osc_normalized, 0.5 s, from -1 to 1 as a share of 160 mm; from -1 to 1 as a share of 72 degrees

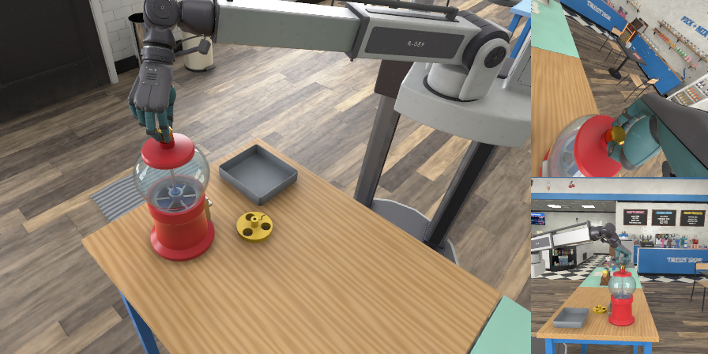R 681 -491 349, 0 0 -100, 93 37 0, 21, tips 16 29 122, 24 64 123, 6 65 122, -9 31 76, -17 32 67. Base. Camera 1153 -5 835, -65 -34 -68, -49 87 3

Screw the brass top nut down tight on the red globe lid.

[-0.012, 0.007, -0.003, -0.001, 0.002, -0.581, 0.88, -0.021, -0.109, 0.070, 0.013, 0.053, 0.024, 0.008, 0.048, 0.029, 0.002, -0.009, -0.033, 0.004, -0.009, -0.040, 0.000, 0.000, 0.000]
